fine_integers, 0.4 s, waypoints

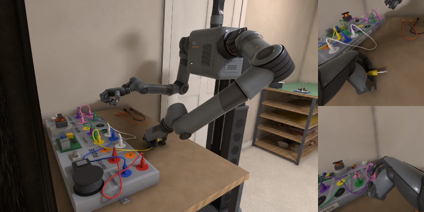R 593 -187 111, 51 56 -65, 82 -54 18, 9, tips 17 29 108, 26 64 109, 6 44 75, -13 40 67. L 439 149 -1, -28 -32 -90, -87 47 11, 9, tips 17 -29 108, 26 -64 109, 6 -44 75, -13 -40 67. Base. Camera 762 864 408, -40 -87 -28, -91 41 4
59287,-18699,11087,-22802,-13565,-11654,880,1723,2868,10804,2553,6418,10888,560,4377,7500,-1311,4036,6681,43896,14926,-101,14173,-23147,1789,858,1719,-2874,10780,2553,-6409,10863,560,-4355,7464,-1311,-4029,6668,0,0,0

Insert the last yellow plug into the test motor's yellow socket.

59302,-18711,11069,-22797,-13562,-11662,987,1719,2876,10803,2517,6425,10950,560,4424,7509,-1337,3948,6665,43805,14920,-413,14175,-23145,1780,314,1734,-3277,10747,2552,-6004,10855,560,-4373,7515,-1348,-4020,6636,1,0,5
